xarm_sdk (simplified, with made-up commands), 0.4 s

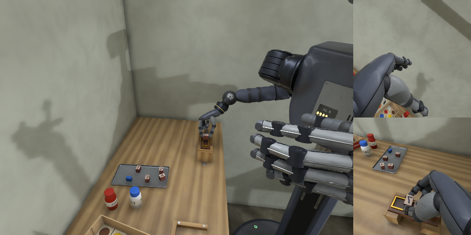R 152 -464 125, 40 36 -84, 68 -74 0, 11, tips 16 27 124, 16 61 126, 6 45 63, -10 42 56, -22 41 51. L 534 37 589, -2 -99 -14, -98 5 -21, 96, tips 15 12 123, 21 -106 124, 4 -106 125, -13 -107 122, -28 -104 102. Base. Camera 786 127 737, -52 -68 -51, -79 61 -1
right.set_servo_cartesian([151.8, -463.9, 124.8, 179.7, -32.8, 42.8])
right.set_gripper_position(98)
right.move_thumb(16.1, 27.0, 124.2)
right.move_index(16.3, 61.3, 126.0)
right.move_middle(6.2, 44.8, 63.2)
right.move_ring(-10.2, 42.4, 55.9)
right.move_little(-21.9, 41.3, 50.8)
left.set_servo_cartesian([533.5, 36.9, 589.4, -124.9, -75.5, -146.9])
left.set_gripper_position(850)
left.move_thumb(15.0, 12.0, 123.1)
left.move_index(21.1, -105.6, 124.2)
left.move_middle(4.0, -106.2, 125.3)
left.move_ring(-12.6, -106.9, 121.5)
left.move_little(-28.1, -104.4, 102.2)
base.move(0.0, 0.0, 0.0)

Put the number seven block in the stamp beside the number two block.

right.set_servo_cartesian([152.2, -463.8, 121.7, 179.9, -32.7, 42.8])
right.set_gripper_position(0)
right.move_thumb(18.3, 40.1, 121.1)
right.move_index(18.0, 47.7, 121.7)
right.move_middle(6.2, 44.8, 63.6)
right.move_ring(-9.9, 42.2, 55.8)
right.move_little(-21.5, 41.1, 51.3)
left.set_servo_cartesian([533.7, 36.4, 589.1, -125.0, -75.5, -146.8])
base.move(0.2, 0.0, 0.0)
